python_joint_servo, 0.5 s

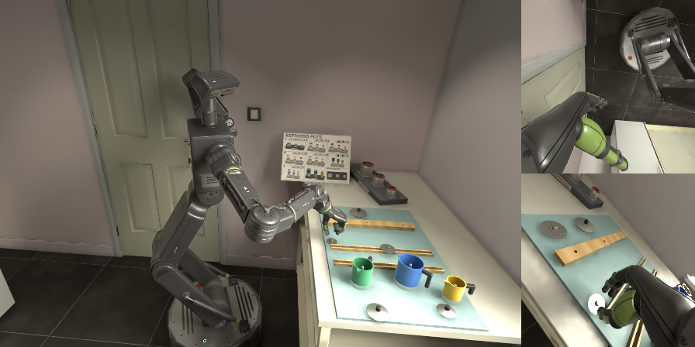R joints 33 74 -44 118 48 -59 46, 453 -338 66, 1 1 -100, 100 1 1, 26, tips 15 26 124, 24 67 125, 6 67 125, -10 40 66, -22 39 59. L joints 16 133 -61 138 116 -70 31, 25 380 162, -88 -37 -30, -21 -25 94, 96, tips 15 12 123, 21 -106 124, 4 -106 125, -13 -107 122, -28 -104 102. Torso joints 457. Base. Camera -99 -1233 785, 24 87 -42, 97 -26 2
right.servo_j([0.570, 1.297, -0.766, 2.059, 0.843, -1.023, 0.797])
right.gripper.move(0.026)
right.move_thumb(0.015, 0.026, 0.124)
right.move_index(0.024, 0.067, 0.125)
right.move_middle(0.006, 0.067, 0.125)
right.move_ring(-0.010, 0.040, 0.066)
right.move_little(-0.022, 0.039, 0.059)
left.servo_j([0.283, 2.325, -1.058, 2.412, 2.017, -1.227, 0.547])
left.gripper.move(0.096)
left.move_thumb(0.015, 0.012, 0.123)
left.move_index(0.021, -0.106, 0.124)
left.move_middle(0.004, -0.106, 0.125)
left.move_ring(-0.013, -0.107, 0.122)
left.move_little(-0.028, -0.104, 0.102)
torso.move(0.457)
base.move(0.000, 0.000, 0.000)

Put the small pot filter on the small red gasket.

right.servo_j([0.525, 1.287, -0.784, 2.026, 0.796, -0.966, 0.806])
right.gripper.move(0.018)
right.move_thumb(0.015, 0.032, 0.124)
right.move_index(0.024, 0.064, 0.125)
right.move_middle(0.006, 0.062, 0.125)
right.move_ring(-0.010, 0.040, 0.065)
right.move_little(-0.021, 0.039, 0.060)
